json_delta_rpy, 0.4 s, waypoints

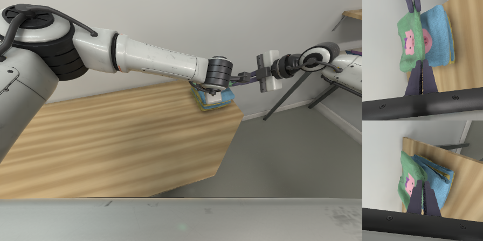R 605 -247 922, 55 42 -72, -71 -20 -67, 5. L 567 -111 922, 70 -12 -71, -71 -21 -67, 4. Base. Head 0 54. Camera 143 0 1265, 59 0 -81, 0 -100 0

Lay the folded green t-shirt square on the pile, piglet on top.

{"right": {"position": {"x": -4.4, "y": -1.3, "z": -5.2}, "rotation": {"roll": 0.0, "pitch": 0.0, "yaw": 0.1}, "grip": 0.00}, "left": {"position": {"x": -5.3, "y": -1.3, "z": -4.7}, "grip": 0.04}, "base": {"forward": -0.1, "left": 0.0, "turn_left": 0.0}, "head": {"pan": 0.1, "tilt": 0.0}}
